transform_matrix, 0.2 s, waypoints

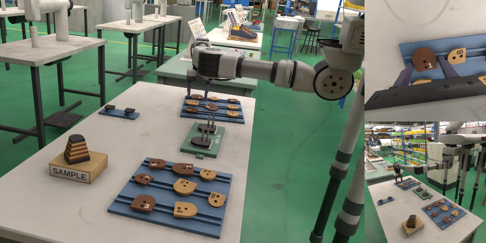R 737 -335 31, -1 -1 -100, -93 -37 1, 67. Base. Camera 345 1025 494, 29 -87 -39, -93 -35 8
matrix: 0.370 -0.929 -0.006 0.737 -0.929 -0.370 -0.007 -0.335 0.004 0.008 -1.000 0.031; gripper: 0.067
base: 0.000 0.000 0.000

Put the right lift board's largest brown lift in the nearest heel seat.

matrix: 0.372 -0.928 -0.008 0.737 -0.928 -0.372 -0.008 -0.335 0.004 0.010 -1.000 0.032; gripper: 0.046
base: 0.000 0.000 -0.001
